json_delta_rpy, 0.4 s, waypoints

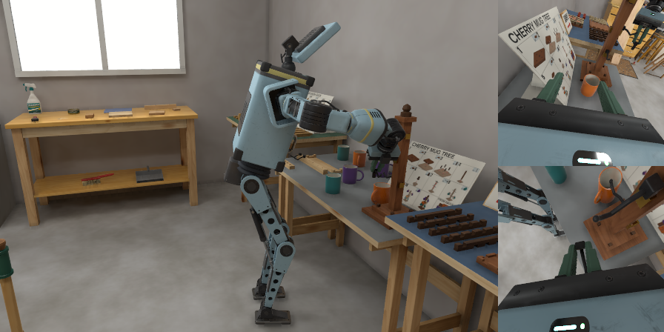R 370 -423 248, -1 52 -85, 100 -3 -2, 17. L 532 -4 246, 24 -92 -31, -97 -26 1, 66. Base. Camera -220 -1840 706, 5 95 -29, 100 -5 0

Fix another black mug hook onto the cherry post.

{"right": {"position": {"x": 132.8, "y": -19.3, "z": -24.1}, "rotation": {"roll": 4.8, "pitch": -1.3, "yaw": 14.9}, "grip": 0.00}, "left": {"position": {"x": 0.7, "y": 0.2, "z": -0.3}}, "base": {"forward": 0.0, "left": 0.1, "turn_left": 0.0}}
